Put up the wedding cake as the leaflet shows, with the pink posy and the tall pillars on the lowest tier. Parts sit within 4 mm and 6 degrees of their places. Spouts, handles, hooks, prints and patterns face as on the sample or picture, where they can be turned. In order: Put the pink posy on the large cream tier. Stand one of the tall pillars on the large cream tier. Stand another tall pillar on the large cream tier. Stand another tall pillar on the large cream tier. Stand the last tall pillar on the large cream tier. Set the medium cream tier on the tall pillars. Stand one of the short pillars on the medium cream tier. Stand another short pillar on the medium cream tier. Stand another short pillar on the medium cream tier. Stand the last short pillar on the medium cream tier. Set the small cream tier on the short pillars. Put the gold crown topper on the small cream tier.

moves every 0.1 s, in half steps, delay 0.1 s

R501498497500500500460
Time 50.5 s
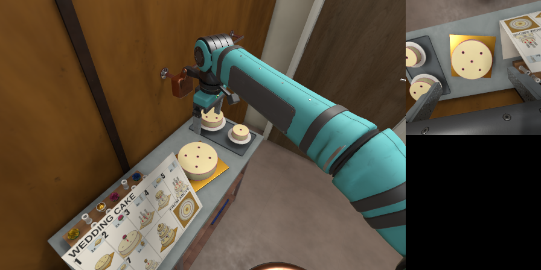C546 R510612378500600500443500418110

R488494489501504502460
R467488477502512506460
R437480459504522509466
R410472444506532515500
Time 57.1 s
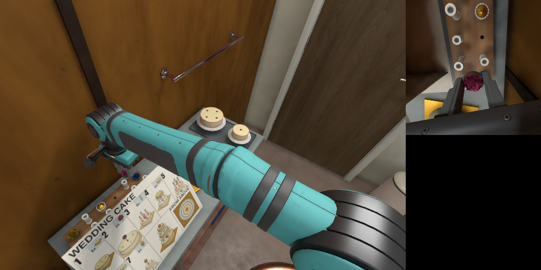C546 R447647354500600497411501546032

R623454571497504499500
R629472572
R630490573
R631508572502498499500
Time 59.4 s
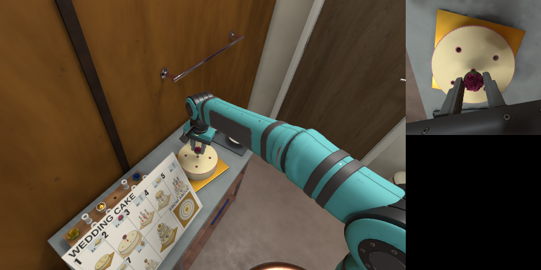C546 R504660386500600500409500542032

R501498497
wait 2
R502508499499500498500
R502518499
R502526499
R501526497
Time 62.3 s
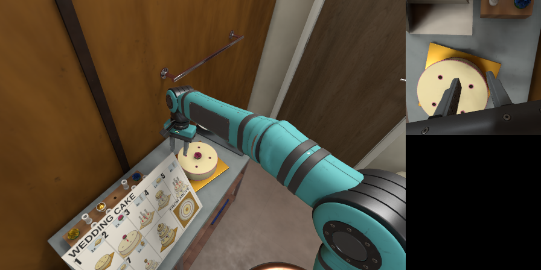C546 R479657380493598480406500533039

R366490417461476514500
R388486392461470511500
R413488378464466507500
R442498389472470503500
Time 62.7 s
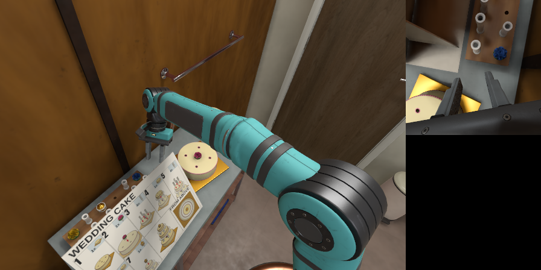C546 R458655363493590457401500516039

R467510413480478502500
R485514446488486502500
hold
hold
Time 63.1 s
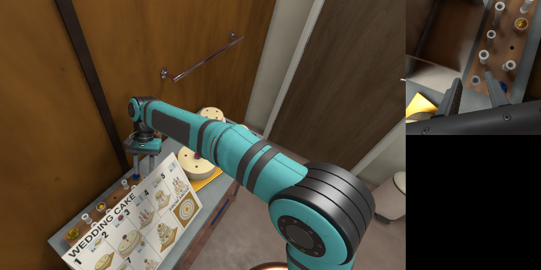C546 R455657355496587451400500508039

hold
hold
R500520498
R500542498
R500556498
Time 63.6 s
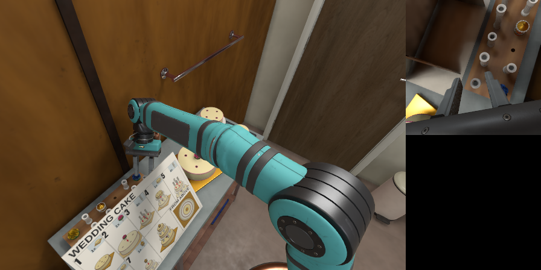C546 R455659354496587450400500508039

R500552498
R502534498
hold
hold
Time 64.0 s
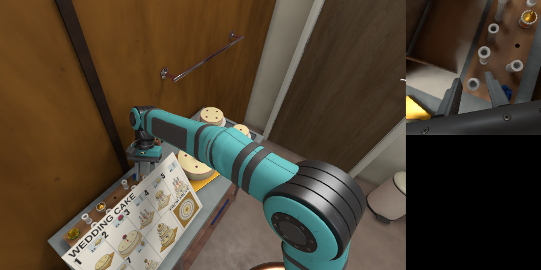C546 R455666354496587450400500508039

R502500498500500500477
hold
R500498498
hold
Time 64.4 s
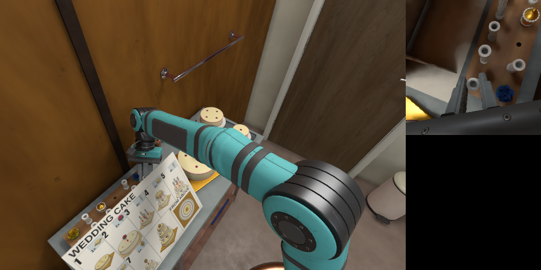C546 R455667354496587450400500508018

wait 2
R502474498500500500495
R502450498
R502424498
R504414502
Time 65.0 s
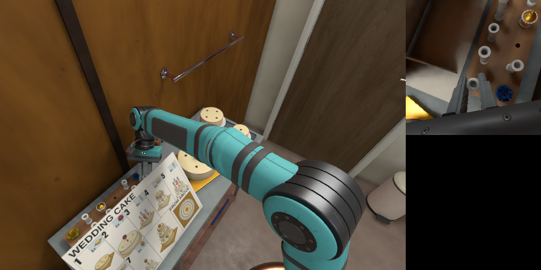C546 R455663354496587450400500508018

R528418521505500506500
R559430542507502511500
R589442563510502515500
R608454573510502515500
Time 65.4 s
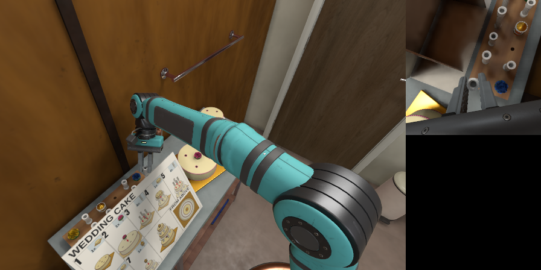C546 R462650360491588453401495509018

R619462576509502511500
R625468573507502507500
R632472566
R636474561502500498500
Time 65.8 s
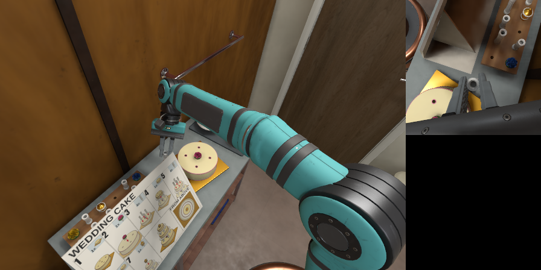C546 R479645370486589456401489510018

R641478554497498492500
R643482549493498489500
R640500542490496485500
R629518535490496483500
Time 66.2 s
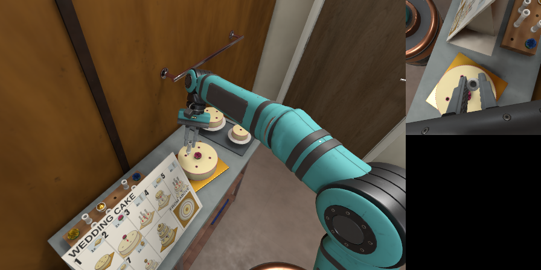C546 R501642379489588454401492510018

R596540525492498485500
R560552513495498491500
R529544505
hold
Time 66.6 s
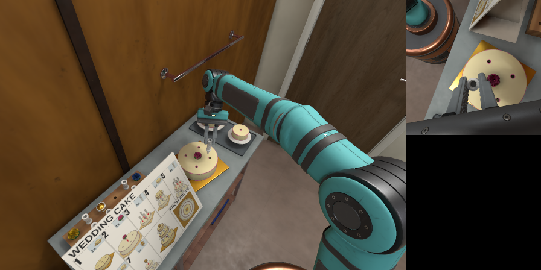C546 R516649384495587450400500508018

hold
hold
hold
R500508498
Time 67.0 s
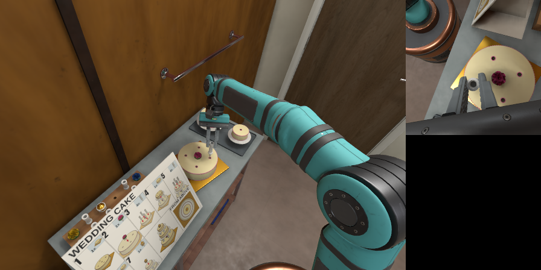C546 R517650384496587450400500508018

R502518498
R502524498
R502528498
R500532498
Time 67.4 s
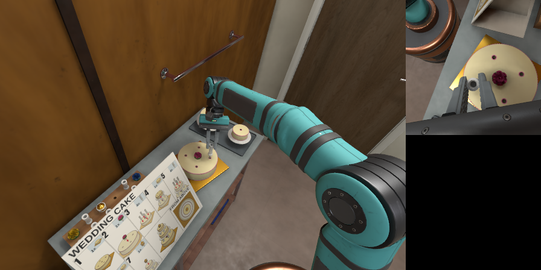C546 R517654384496587450400500508018

R500536498
R500528498
hold
hold
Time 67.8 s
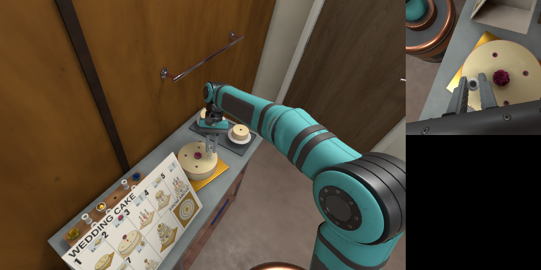C546 R517659384496587450400500508018

hold
hold
R500498496500500500521
hold
hold
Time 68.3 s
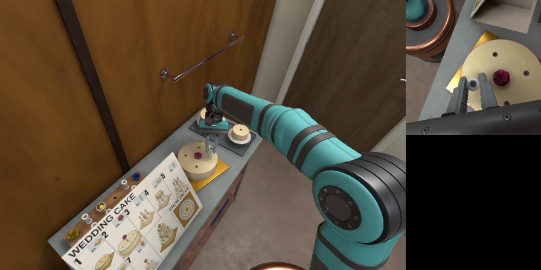C546 R517659384496587450400500508038

hold
R502482498
R502458498
R483438496502502502500
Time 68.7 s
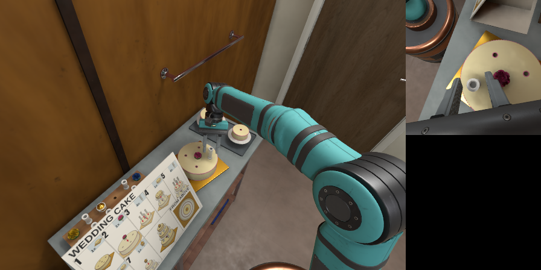C546 R517656384496587450400500508039

R451432489505504506500
R412446481509506511500
R378472476512508517500
R359494471513510521500
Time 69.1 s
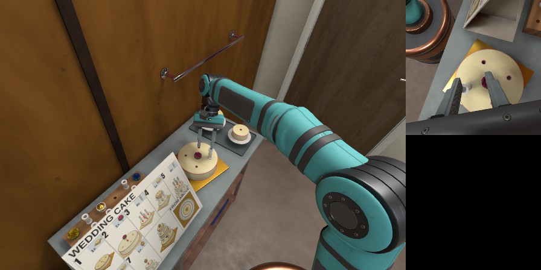C546 R506649382491588454401495511039

R351506469513512521500
R347510463513512520500
R349510454511510517500
R355510443508506513500
